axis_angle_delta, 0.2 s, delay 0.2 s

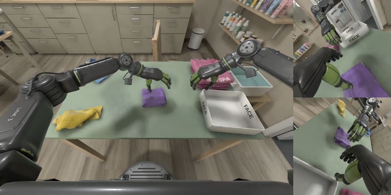R 486 -277 105, 0 0 -100, 9 100 0, 46, tips 15 16 124, 21 78 125, 4 78 125, -13 78 122, -28 80 110. L 502 -68 83, 0 -34 -94, 1 94 -34, 88, tips 15 5 125, 21 -98 125, 4 -98 125, -12 -99 122, -27 -96 106. Base. Head 0 52. Camera 99 -2 521, 61 0 -79, 0 -100 0

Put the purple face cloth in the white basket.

right position: 0.0 5.1 0.1; rotation: -0.98 0.07 0.17 2.8; gripper: 4.5; thumb: 0.1 0.1 0.0; index: 0.0 0.0 0.0; middle: 0.0 -0.1 0.0; ring: 0.0 0.0 0.0; little: 0.0 0.0 0.0
left position: -0.2 5.0 1.2; rotation: 0.86 0.13 0.50 4.0; gripper: 7.7; thumb: 0.0 -0.5 0.0; index: 0.0 0.7 0.1; middle: 0.0 0.6 0.0; ring: 0.0 0.5 0.0; little: -0.1 0.4 0.2
